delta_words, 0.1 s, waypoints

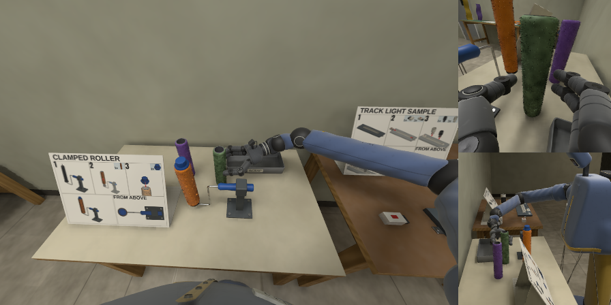R -22 517 458, -93 26 -26, -27 0 96, 69, tips 0 -46 176, 15 45 178, -15 45 178. Camera 1387, 0 69 72, 100 0 0

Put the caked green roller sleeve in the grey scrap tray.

R left 6 down 5 near 2 tipaway 0 open 5t500497500i500502500m500502500
